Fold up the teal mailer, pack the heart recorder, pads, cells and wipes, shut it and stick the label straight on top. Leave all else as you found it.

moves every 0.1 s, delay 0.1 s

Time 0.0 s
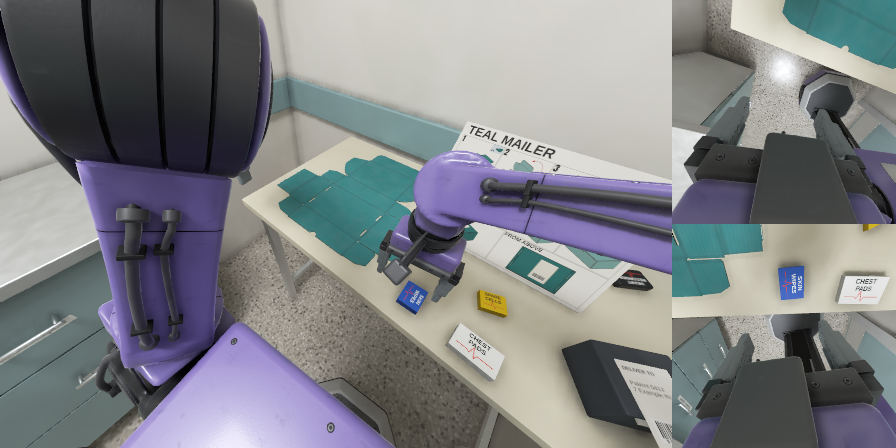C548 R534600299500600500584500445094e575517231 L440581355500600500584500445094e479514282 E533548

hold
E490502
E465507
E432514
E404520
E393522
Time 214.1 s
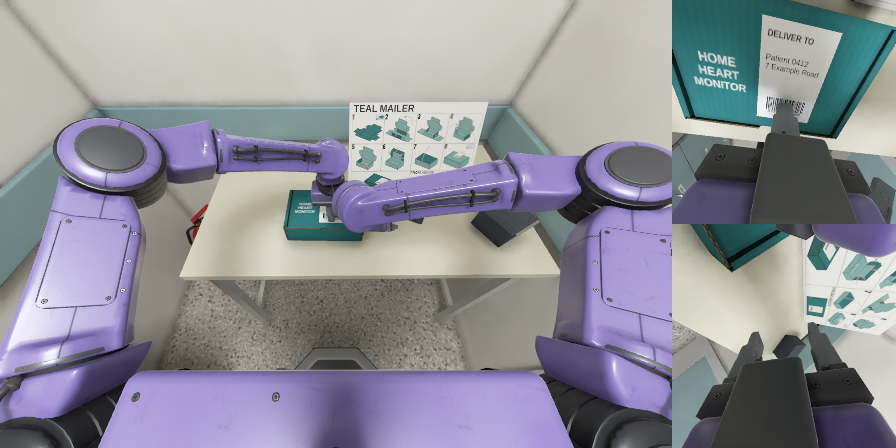C555 R538621339550571549501442582065e590558300 L497639348501600501600499499000e433552303 E500555

hold
hold
hold
R500500502
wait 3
L500492499
L498479499
L487465499501500500500e484482491
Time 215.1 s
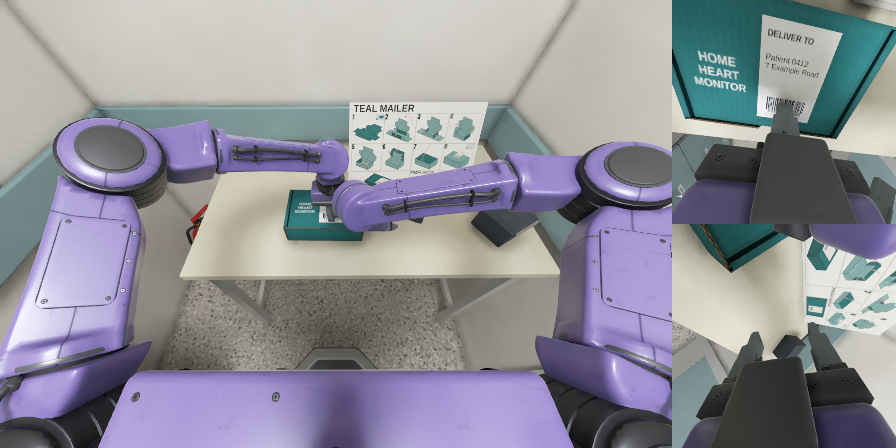C555 R538621339550571549501442582065e590558300 L497639347501600501600499499000e433552303 E500555

L473460499503500500510
R500500499 L457466498504500500509
L447474498504500500521e453483479
L442481498505500500500e449488477
L440484498505500501515e448492474
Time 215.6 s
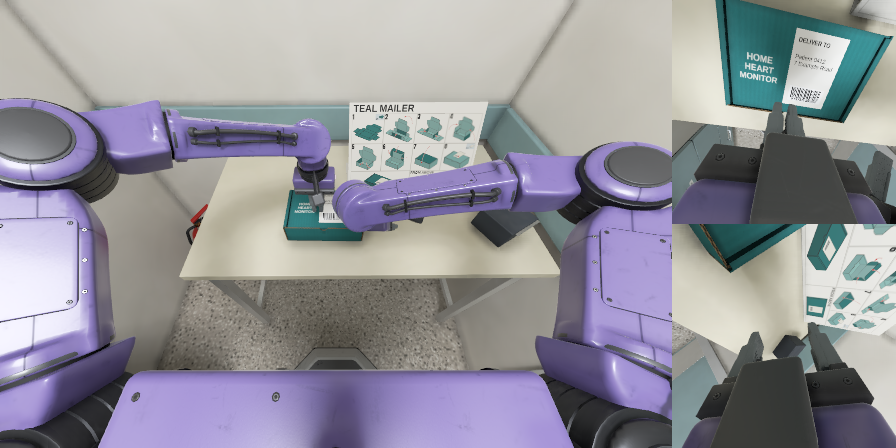C555 R538621339550571549501442582065e590558300 L486625347501600504600499499019e421544297 E500555

L439484497505500501500e449495471
L439484497505500500512
L439484497505500500500
L441485497506500500513
L446487497505500501500e461507468
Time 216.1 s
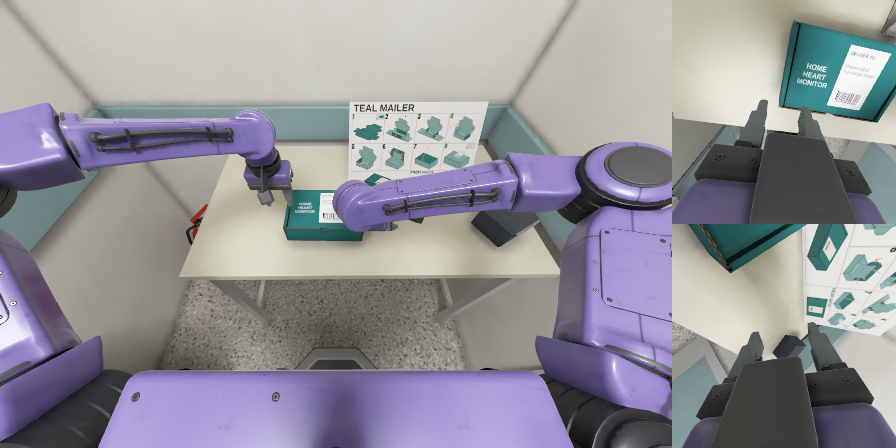C555 R538621339550571549501443582065e590558300 L461618346501599512600499498046e400542285 E500555

L455489498504500501507e468509473
L471493499
L485497500
hold
hold
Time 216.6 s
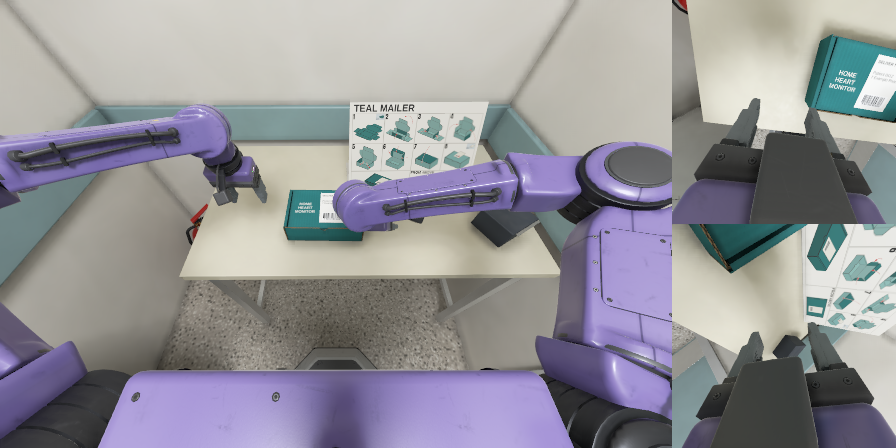C555 R538621339550571549501442582065e590558300 L445614345501598517600499498065e388544275 E500555

hold
hold
hold
hold
hold
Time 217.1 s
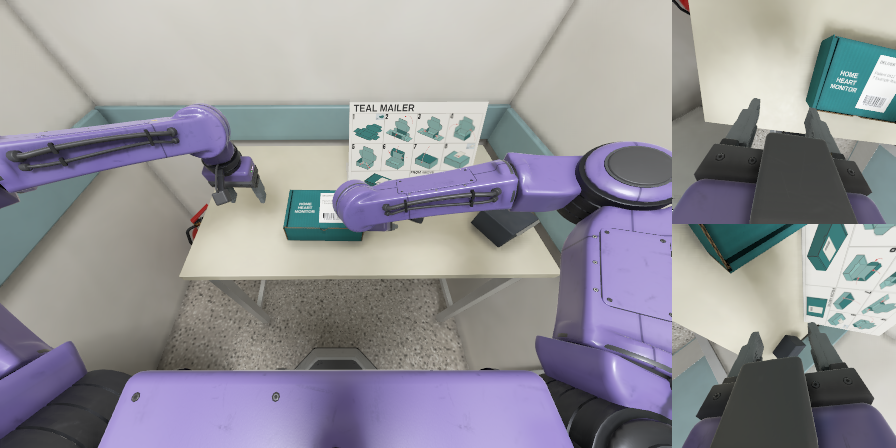C555 R538621339550571549501442582065e590558300 L444614345501598517600500498065e388544275 E500555

hold
hold
hold
hold
hold
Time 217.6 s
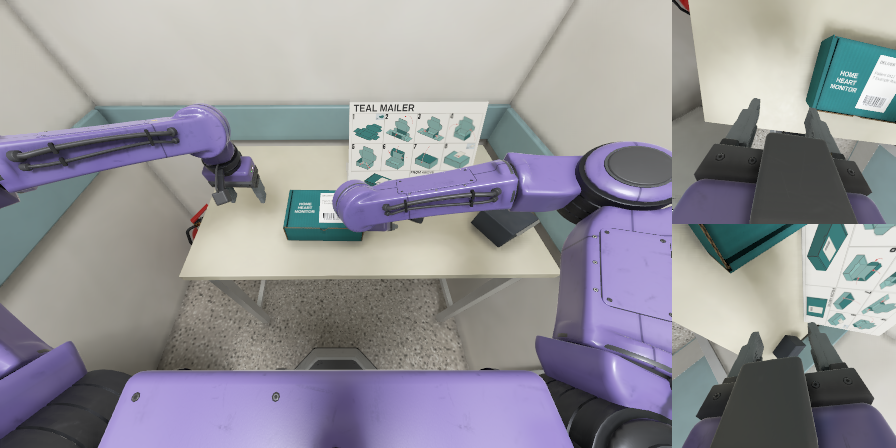C555 R538621339550571549501443582065e590558300 L444614345500598517600500498065e388544275 E500555

done
